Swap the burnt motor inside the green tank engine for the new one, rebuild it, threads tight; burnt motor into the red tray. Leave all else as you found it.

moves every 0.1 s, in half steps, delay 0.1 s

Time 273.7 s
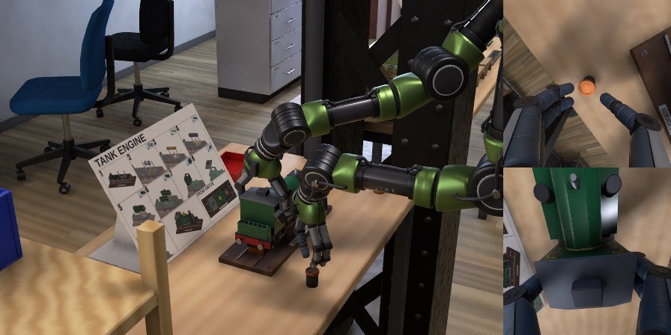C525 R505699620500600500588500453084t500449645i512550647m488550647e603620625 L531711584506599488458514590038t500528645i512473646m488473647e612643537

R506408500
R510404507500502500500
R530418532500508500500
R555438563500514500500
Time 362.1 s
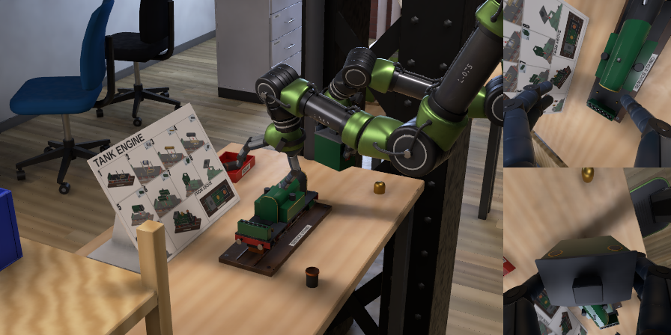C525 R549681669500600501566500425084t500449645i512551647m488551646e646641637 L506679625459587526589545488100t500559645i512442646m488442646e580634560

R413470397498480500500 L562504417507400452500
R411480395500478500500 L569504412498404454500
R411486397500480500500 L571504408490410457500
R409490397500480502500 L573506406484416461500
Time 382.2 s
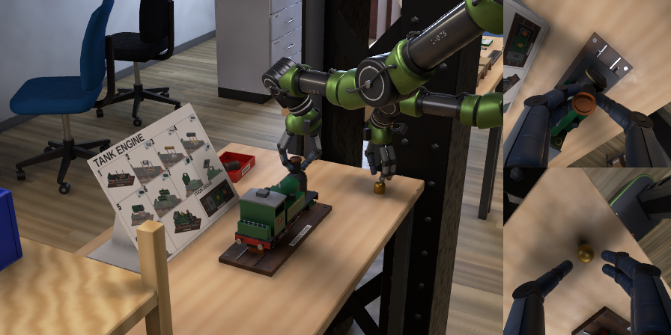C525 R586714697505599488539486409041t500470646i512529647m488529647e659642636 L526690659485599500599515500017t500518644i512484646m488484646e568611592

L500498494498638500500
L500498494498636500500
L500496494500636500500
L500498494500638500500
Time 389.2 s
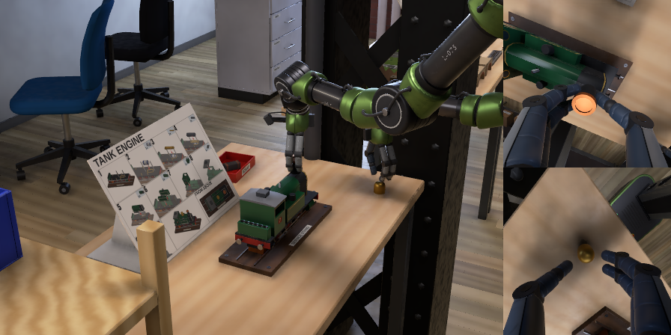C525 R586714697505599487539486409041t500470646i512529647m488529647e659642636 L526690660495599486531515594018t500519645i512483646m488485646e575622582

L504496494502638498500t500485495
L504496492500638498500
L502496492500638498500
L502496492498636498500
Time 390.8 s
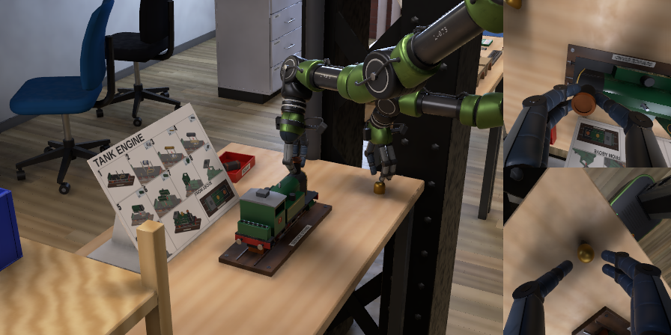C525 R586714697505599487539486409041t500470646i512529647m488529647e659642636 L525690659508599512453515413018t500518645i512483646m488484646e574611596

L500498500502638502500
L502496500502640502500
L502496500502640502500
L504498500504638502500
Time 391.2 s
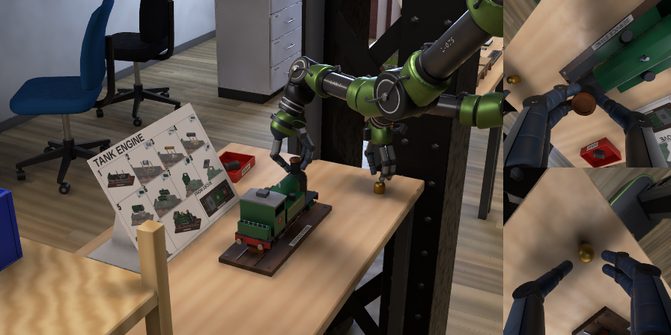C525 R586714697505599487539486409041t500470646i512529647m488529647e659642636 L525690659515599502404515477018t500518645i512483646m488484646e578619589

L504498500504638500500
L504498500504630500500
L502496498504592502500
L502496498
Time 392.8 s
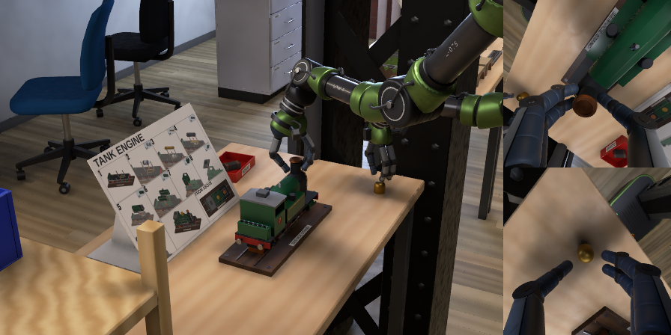C525 R586714697505599488539486409041t500470646i512529647m488529647e659642636 L526690659515599501402515490027t500524645i512479646m488480647e579621587

L502498496498360502500t500501500
L502498494498360500500i500498501
L502496494498362500500
L504496494498362500500m500499500
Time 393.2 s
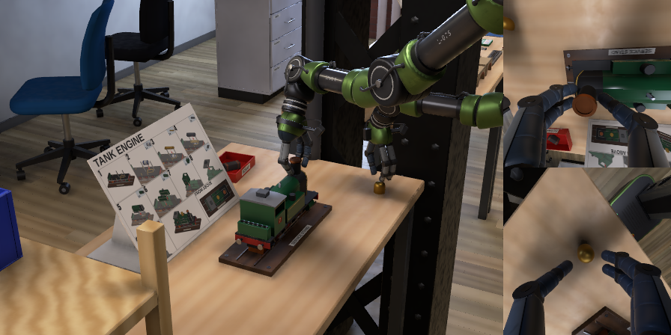C525 R586714697505599488539486409041t500470646i512529647m488529647e659642636 L526690659507599512451514414031t500525645i512477646m488477647e575613594

L506496494498362500500
L504496494500360500500
L504496496500360500500
L504496496500360500500
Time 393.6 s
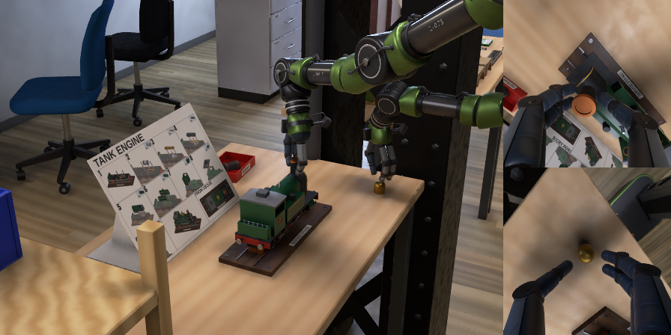C525 R586714697505599487539486409041t500470646i512529647m488529647e659642636 L526690659495599513532514406032t500525645i512476647m488476647e569603600

L504496496500362498500
L504496498500362498500
L504496498500362500500
L502498498500360500500
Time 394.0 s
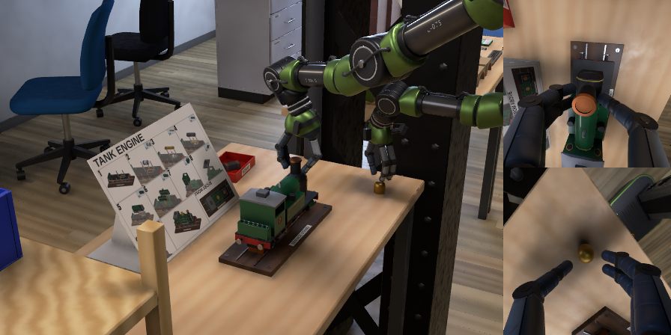C525 R586714697505599487539486409041t500470646i512529647m488529647e659642636 L526690659487599505591514461032t500525645i512476647m488476647e566604598

L502498498502360500500
L502498500502360500500
L500498500502360500500
L500498500502360500500
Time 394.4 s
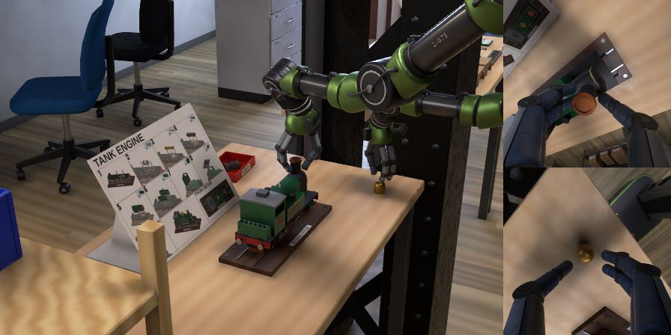C525 R586714697505599487539486409041t500470646i512529647m488529647e659642636 L526690660487599493589515542032t500525645i512476647m488476647e569614590

L498500500502362500500
L498500498502362500500
L498498498502362502500
L500498498500360502500
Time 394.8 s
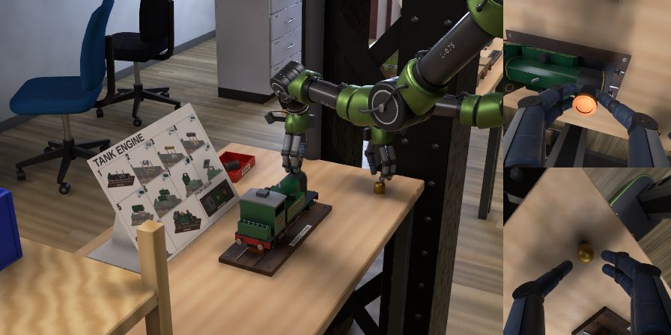C525 R586714697505599488539486409041t500470646i512529647m488529647e659642636 L526690660497599486528515595032t500525645i512476647m488476647e574621583

L500498498502368502500
L500498500502408502500
L500500500502454502500
L500498500
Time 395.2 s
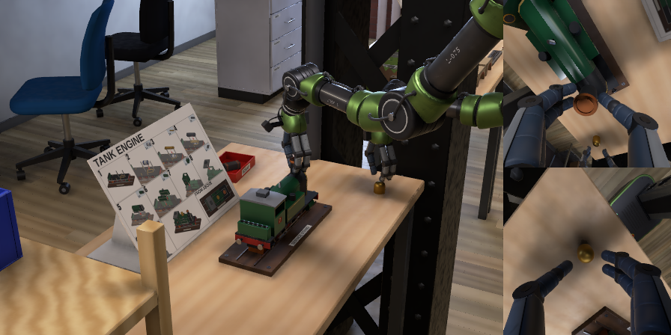C525 R586714697505599488539486409041t500470646i512529647m488529647e659642636 L526690659506599487463515592032t500525645i512476647m488476647e579625580

hold
L502498496500500500500
Lt500496500i500505500m500504500
Lt500490500m500510500
L502498498500502500500i500506500m500507500
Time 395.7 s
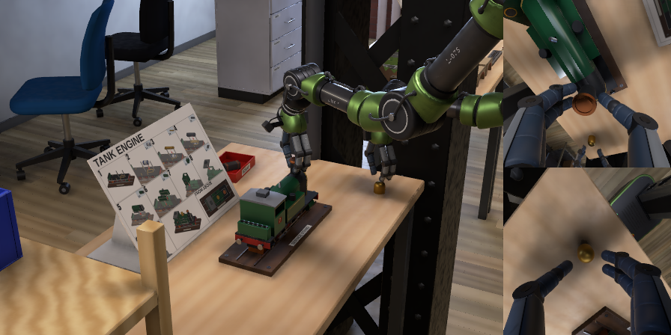C525 R586714697505599488539486409041t500470646i512529647m488529647e659642636 L526690660506599487458514589030t500524645i512477647m488477647e579625580

L502498498500504500500t500495500i500506500m500505500
L502498496500506500500t500501500i500506500m500501500
L502498496500516500500t500493497i500504498m500506498
L502498496500532500500t500487495i500507497m500510497
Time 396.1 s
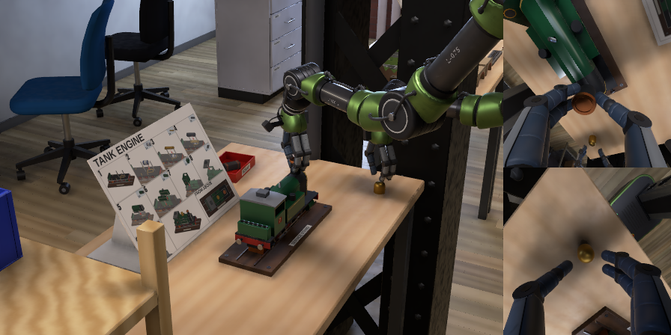C525 R586714697505599487539486409041t500470646i512529647m488529647e659642636 L526690660506599487459514590020t500519646i512482647m488482647e579625580

L504498498500568500500t500486495i500507497m500509497
L506498496500602500500t500486495i500508497
L506498496500626500500t500485494i500509496m500510496
L506498494500636500500t500483494i500510496m500511496
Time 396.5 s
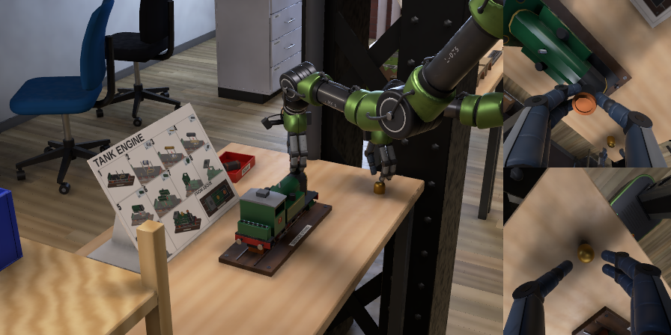C525 R586714697505599487539486409041t500470646i512529647m488529647e659642636 L526690660501599485492515599018t500518645i512483647m488484647e578624581

L506498494500638498500t500483493i500511496
L506498494500638498500
L504496492500638496500m500512496
L504496492500638496500
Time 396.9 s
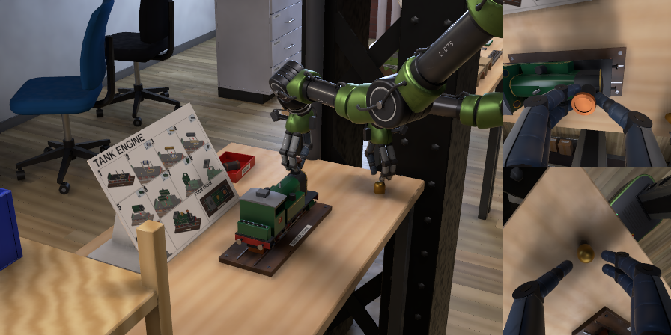C525 R586714697505599487539486409041t500470646i512529647m488529647e659642636 L526690660489599489567515573017t500518645i512483646m488484646e573619585

L502498492500638498500
L502498492500636498500
L502496492500636498500
L500496492498636500500
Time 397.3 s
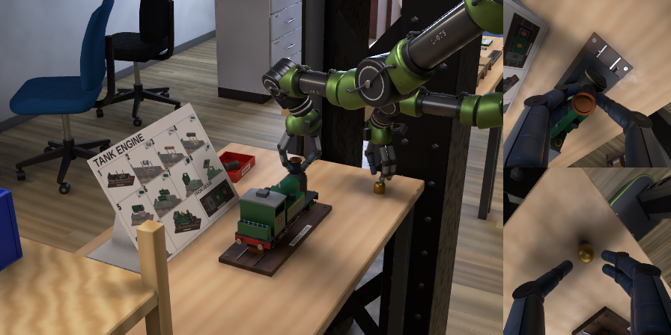C525 R586714697505599488539486409041t500470646i512529647m488529647e659642636 L526690659485599500599515500017t500518645i512483646m488484647e568611592

L500496492498638500500
L500496494498638500500
L498496494498638500500
L498496494500636500500
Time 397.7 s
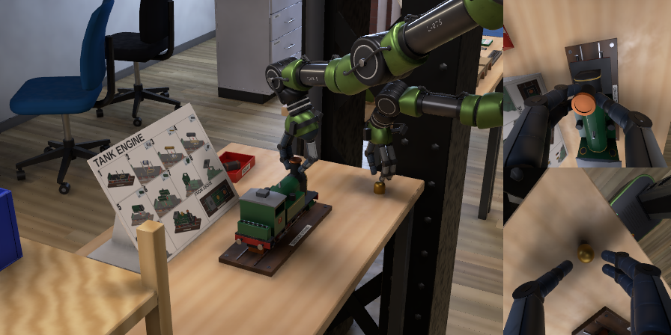C525 R586714697505599488539486409041t500470646i512529647m488529647e659642636 L526690659490599510566514427017t500518645i512483646m488484647e566602599

L498498496500636500500
L498498496500636500500
L498498498500638502500
L498498498500638502500
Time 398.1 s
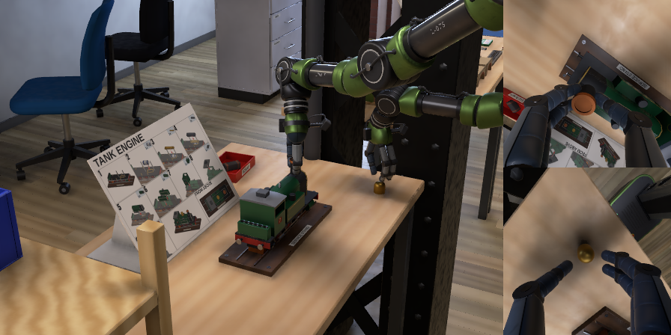C525 R586714697505599487539486409041t500470646i512529647m488529647e659642636 L526690659502599514491514401017t500518645i512483646m488484647e571607598

L500498498500638502500
L500498500500636502500
L502498500500636502500
L502498500500638500500
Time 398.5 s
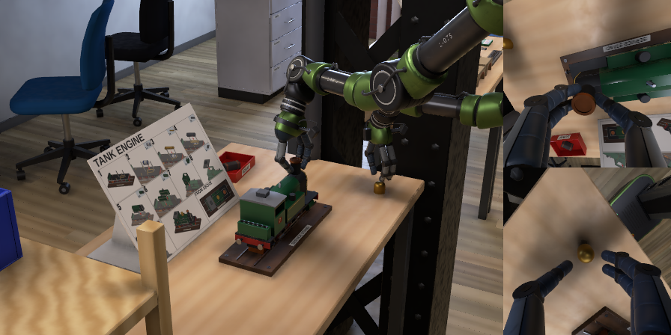C525 R586714697505599487539486409041t500470646i512529647m488529647e659642636 L525690659512599508421514440017t500518645i512483646m488484647e577616592

L502498500500638500500
L504498500502638500500
L504498500502636500500
L504498500504628500500
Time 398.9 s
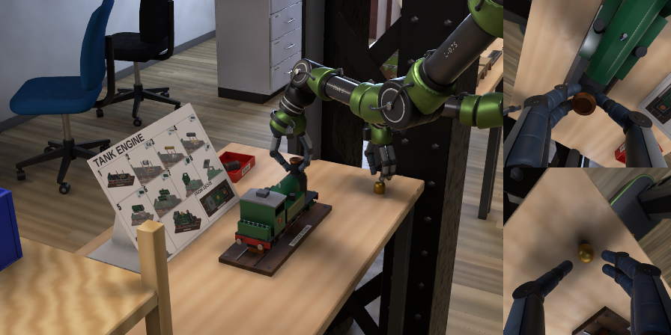C525 R586714697505599487539486409041t500470646i512529647m488529647e659642636 L525690660514599496403515518017t500518645i512483646m488484647e580623585

L504498498504590500500
L502498498504548500500
hold
hold
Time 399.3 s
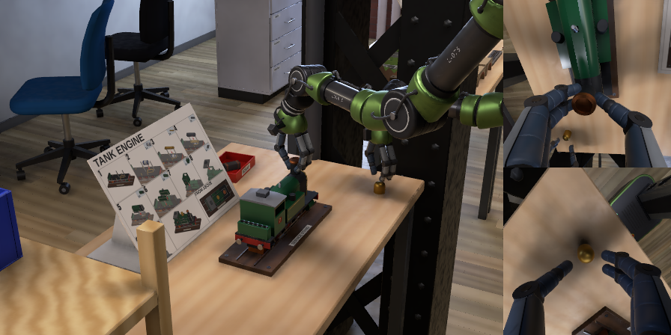C525 R586714697505599487539486409041t500470646i512529647m488529647e659642636 L525690660509599490429514569017t500518645i512483646m488484647e580625581

L502498496
Lt500488496i500509497m500510496
L502496496500494500500t500496499i500503499m500503499
L502496496500482500500t500501500i500499500m500499500
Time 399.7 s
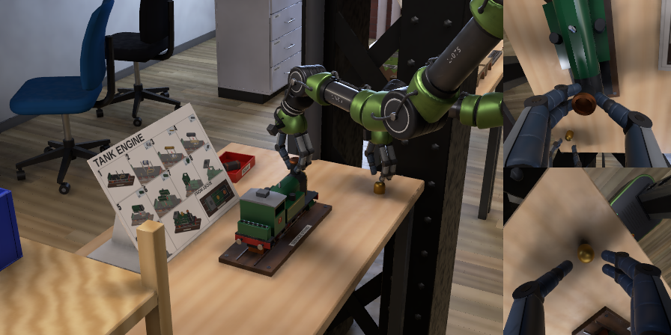C525 R586714697505599487539486409041t500470646i512529647m488529647e659642636 L525690660509599490430514570017t500518645i512483646m488484647e580625581

L500498494500446500500t500502500i500498500m500498500
L500498494500408498500t500503500i500496500m500497500
L500498494500380500500t500503500i500495500m500496500
L500498494500370500500t500504500i500495500m500494500
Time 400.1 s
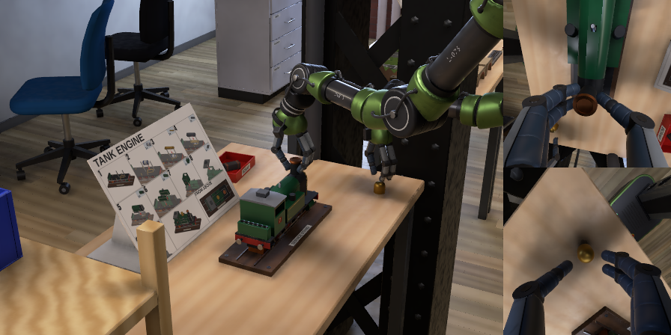C525 R586714697505599488539486409041t500470646i512529647m488529647e659642636 L525690659513599494410515541024t500522646i512480647m488481647e581625582

L500498494500366502500t500504500
L500498496500366502500t500502500m500497500
L502498494498366502500
L502498494498366500500
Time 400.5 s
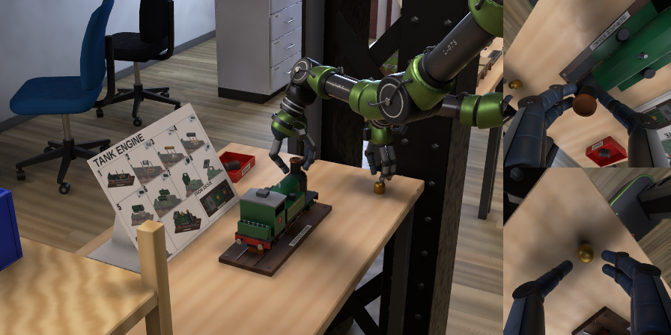C525 R586714697505599488539486409041t500470646i512529647m488529647e659642636 L526690659513599506408515463032t500526646i512477647m488476647e579620588

L502496494500366500500
L502496494500366500500
L504496494498368500500
L504496496498368500500
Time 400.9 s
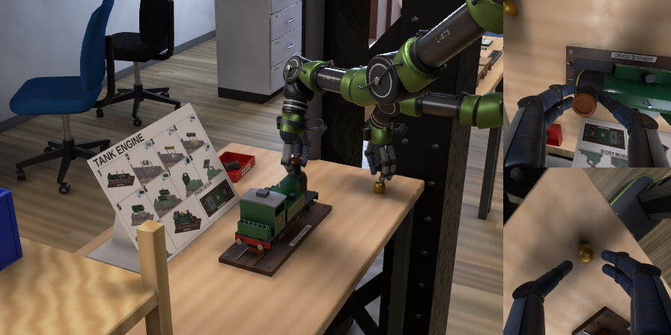C525 R586714697505599488539486409041t500470646i512529647m488529647e659642636 L526690659505599514463515408032t500525646i512476647m488476647e574612595

L504496496498368500500
L504498496500366500500
L504496494500366500500
L506496496500366498500
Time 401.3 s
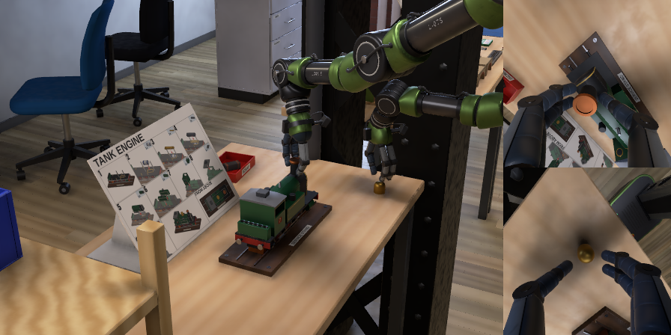C525 R586714697505599487539486409041t500470646i512529647m488529647e659642636 L526691659494599513541514410032t500525646i512476647m488476647e568602600

L504496496500366498500
L504498498500366498500
L504498498500366500500
L502498498502366500500
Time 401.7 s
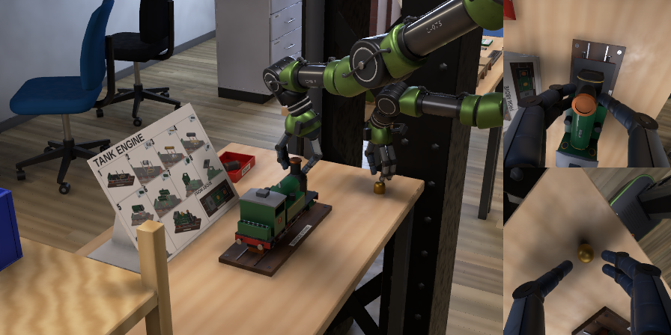C525 R586714697505599487539486409041t500470646i512529647m488529647e659642636 L526690659487599504594514468032t500525646i512476647m488476647e566604597

L502498498502366500500
L502498498502368500500
L500498500502368500500
L500498500502366500500
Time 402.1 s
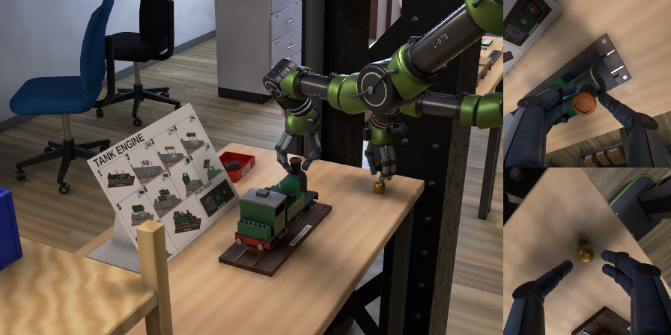C525 R586714697505599487539486409041t500470646i512529647m488529647e659642636 L526690660487599493588515545032t500525646i512476647m488476647e569614589

L498498500502366500500
L498498498502366500500
L498498498502368500500
L500498498502374502500
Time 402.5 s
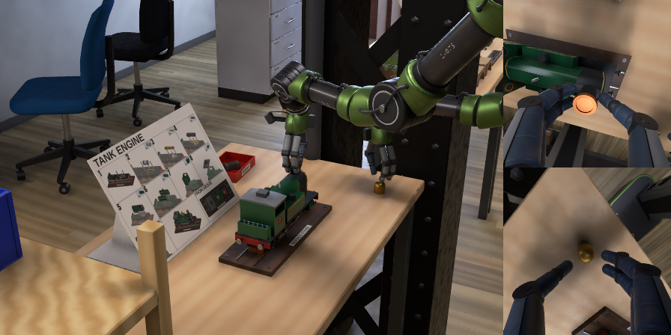C525 R586714697505599488539486409041t500470646i512529647m488529647e659642636 L526690660497599486527515595032t500525646i512476647m488476647e574622583

L500498500502412502500
hold
L502500498500486500500
hold
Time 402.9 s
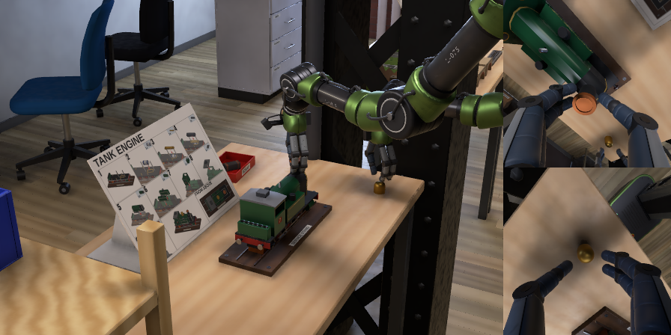C525 R586714697505599488539486409041t500470646i512529647m488529647e659642636 L526690660503599486480514597032t500525646i512476647m488476647e578625580

L502498498500500500500
R500500498 Lt500495500i500504500m500505500
R502508496 L500498498t500489500i500510500m500506500
R504518496 L500500496500502500500t500495500i500505500m500506500
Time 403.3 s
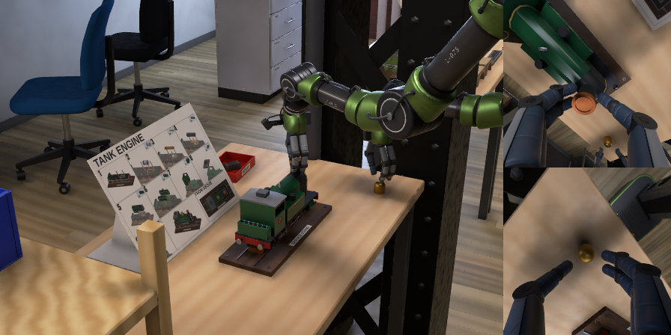C525 R586714697505599488539486409041t500470646i512529647m488529647e659642636 L526690660503599486479514597028t500523646i512478647m488478647e578625580

R504530496 L500498496500504500500t500494500i500505500m500506500
R502534496 L500498496500508500500t500498499i500501499m500503499
R502532498 L500498498500516500500t500492497i500506498m500504498
R500524498 L502500498500532500500t500486495i500510497m500508497
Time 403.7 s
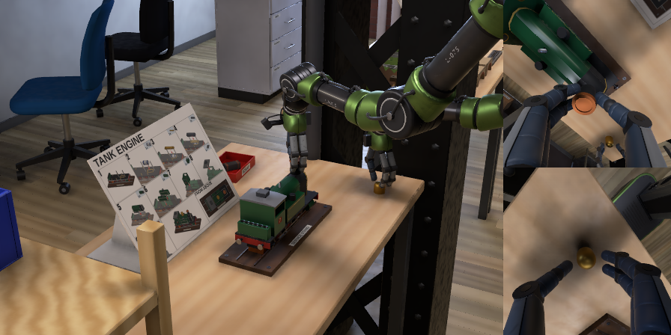C525 R586719696505599487539486409041t500470646i512529647m488529647e658642637 L526690660503599486482514597020t500519646i512482647m488482647e578625580

R500516498500500500500 L504498496500564500500t500487495i500510497
R502512496 L504498494500596500500m500508497
L504498494500618500500t500488495m500508497
L504498494500626500500t500486494i500511496m500509496
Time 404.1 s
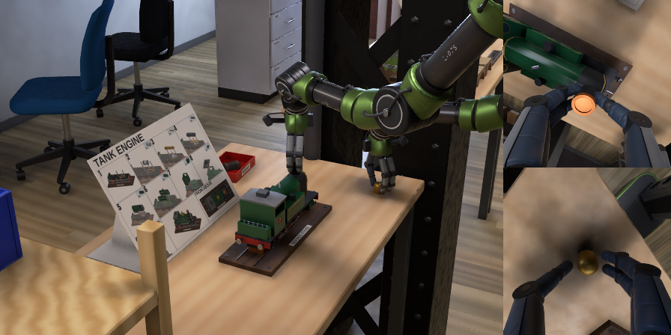C525 R586723696506599487539486409041t500470646i512529647m488529647e657642637 L526690660496599486523515596018t500518645i512483647m488483646e576623581

R500498498 L504498494500628498500t500484493i500512495m500510496
L504498492500628498500m500511496
L502498492500628498500
L502498492500628498500t500484494
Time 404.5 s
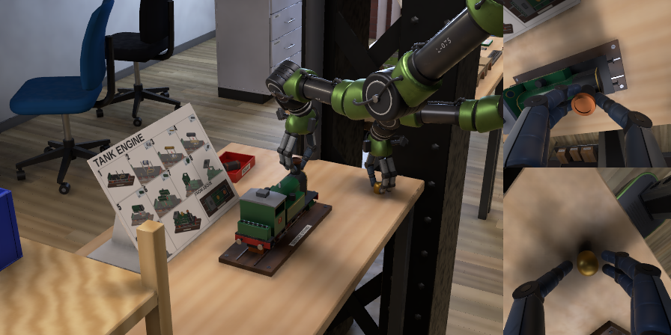C525 R586723696506599487539486409041t500470646i512529647m488529647e657642637 L526690660487599492583515554017t500518645i512483646m488483646e571618586

L502496492500628498500
L500496492498628500500
L500498492498628500500
L498498492498628500500
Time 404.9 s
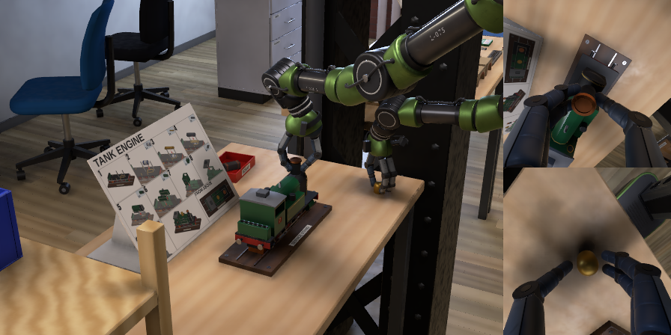C525 R586723696506599487539486409041t500470646i512529647m488529647e657642637 L526691659486599504597515481017t500518645i512483646m488483646e567609593

L498496492498630500500
L498496492498630502500
L496496494498630502500
L496496494498628502500
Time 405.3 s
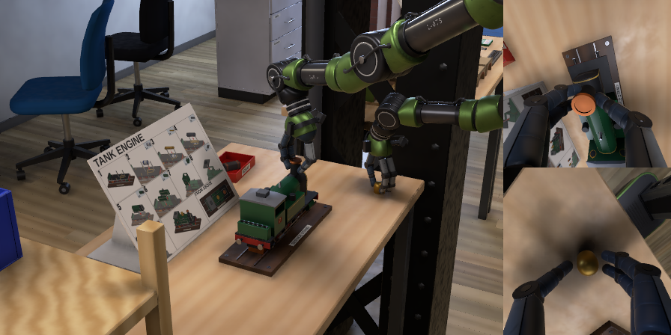C525 R586723696506599487539486409041t500470646i512529647m488529647e657642637 L526691659492599512556515418017t500518645i512483646m488484646e566602599

L496496496498628502500
L496498496500622502500
L498496496500586502500
hold
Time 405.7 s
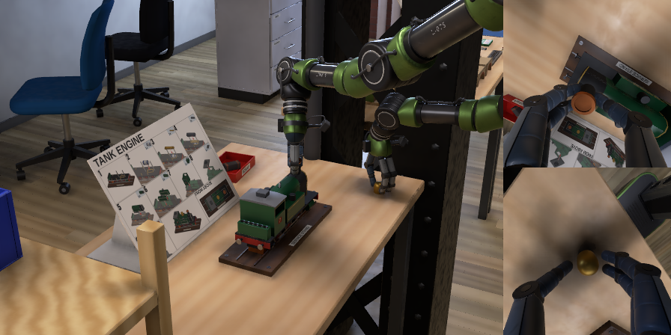C525 R586723696506599487539486409041t500470646i512529647m488529647e657642637 L525691659503599514485515402016t500517645i512482646m488485646e570606598

L506498496500514502500i500516494m500508497
L506498496500504502500
hold
hold
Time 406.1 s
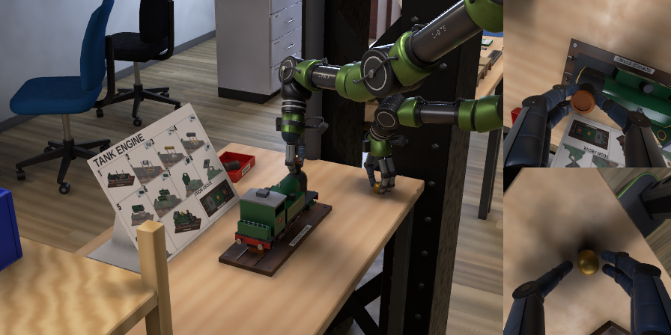C525 R586723696506599487539486409041t500470646i512529647m488529647e657642637 L525690659504599513474514404016t500516645i512481647m488485646e572609597

L506498498500520500500
L504498498500544500500
L504498498500574500500
L504498498500590500500
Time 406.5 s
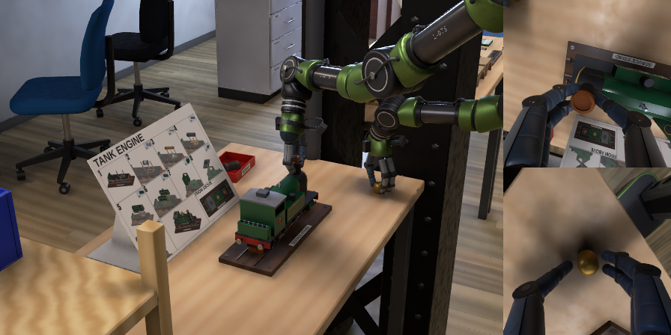C525 R586723696506599487539486409041t500470646i512529647m488529647e657642637 L525690659506599513461514409016t500516645i512481647m488486646e573609597

L506498496500572500500i500518494m500506498
Lt500487495i500520493m500503499
hold
hold
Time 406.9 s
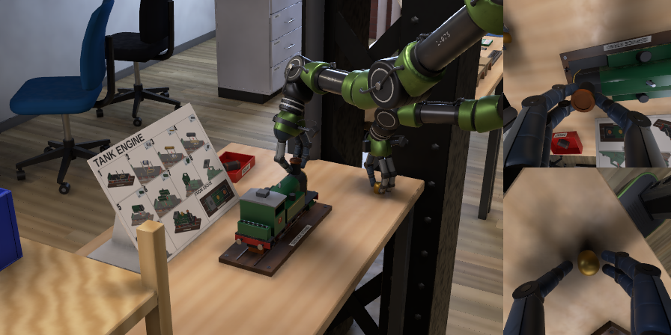C525 R586723697506599487539486409041t500470646i512529647m488529647e657642637 L524690659510599510431514429015t500516645i512480647m488488645e576614594

L508500492500502500500
L508500492500506500500
L508500492500522500500
L506500494500542500500
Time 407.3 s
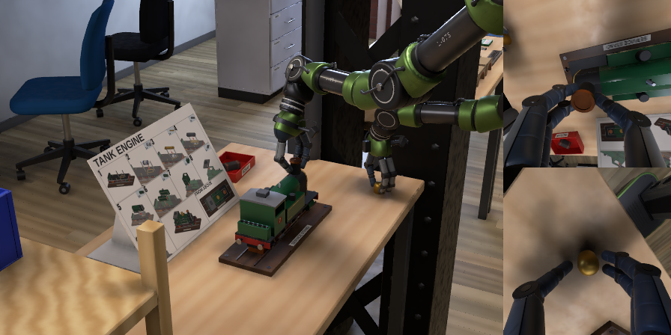C525 R586723697506599487539486409041t500470646i512529647m488529647e657642637 L524690659510599510429514431015t500516645i512480647m488487645e576614593

L506500494500572500500
L506500494500588500500
L506500492500572500500
Li500521492m500498501
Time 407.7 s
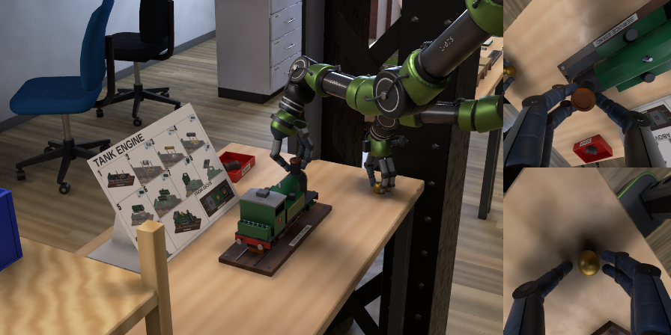C525 R586723697506599487539486409041t500470646i512529647m488529647e657642637 L524690660513599505407514465013t500516645i512480647m488491644e578618590

hold
hold
L507500486
Rt500505500i500495500m500495500 Lt500490496i500517494
R502498496t500512500i500487500m500487500 L507498486t500497499i500506498m500499500
